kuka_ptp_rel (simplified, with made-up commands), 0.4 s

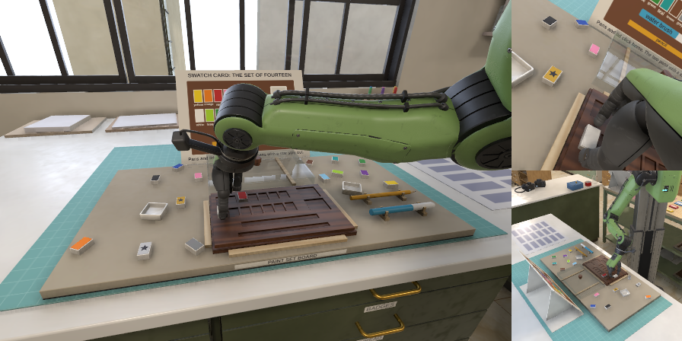R joints -11 32 106 -78 77, 394 -391 54, 5 10 -99, 44 -90 -6, 20, tips 16 22 124, 15 71 125, 7 44 65, -10 42 59. Torso joints 885. Camera 213 -9 337, 26 -86 -44, -96 -29 1

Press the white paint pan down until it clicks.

PTP_REL {A1 -3.56, A2 -0.23, A3 6.98, A4 -1.27, A5 4.47}
GRIP(21.1)
SET_middle({middle_x 0.0, middle_y -0.2, middle_z 2.2})
SET_ring({ring_x 0.1, ring_y -2.4, ring_z 4.6})
